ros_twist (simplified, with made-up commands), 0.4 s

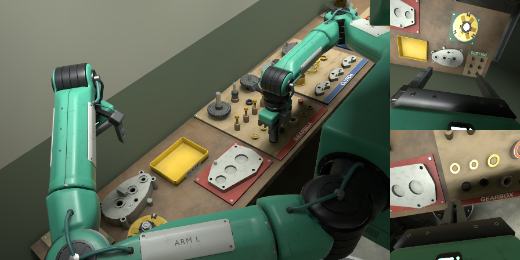R 399 -114 66, -1 0 -100, -1 -100 0, 8. L 598 347 263, 1 -1 -100, 0 100 -1, 110. Base. Camera -32 628 880, 54 -51 -67, -75 -66 -10

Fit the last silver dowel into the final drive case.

right_twist: {linear: {x: -0.007, y: 0.214, z: -0.016}, angular: {x: 0.00, y: 0.00, z: 0.00}}
right_gripper: {position: 0.000}
left_twist: {linear: {x: 0.000, y: 0.002, z: -0.001}, angular: {x: 0.00, y: 0.00, z: 0.00}}
left_gripper: {position: 0.110}
cmd_vel: {linear: {x: 0.000, y: 0.000}, angular: {z: 0.000}}
